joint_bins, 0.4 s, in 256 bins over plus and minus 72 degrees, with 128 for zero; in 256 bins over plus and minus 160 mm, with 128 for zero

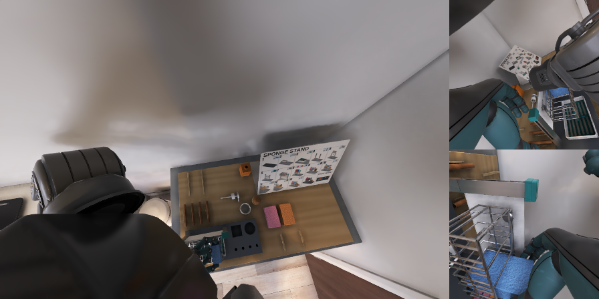R joints -15 33 -102 120 -90 -89 24, 76 -39 209, 75 -40 -53, 52 85 9, 62, tips 14 8 125, 24 86 126, 6 86 126, -10 40 66. L joints -42 41 -103 129 -99 -98 87, -78 74 270, 20 2 -98, -98 8 -20, 52, tips 15 -13 125, 23 -81 126, 7 -80 125, -10 -40 66. Torso joints 707. Base. Camera 197 45 887, 25 30 -92, 77 -64 0

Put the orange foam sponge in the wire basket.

128 128 128 128 128 128 128 183 128 128 128 128 128 128 128 128 128 128 128 128 128 128 128 128 128 128 128 139 128 128 128 128 128 128 128 128 128 128 128 128 128 128 128 128
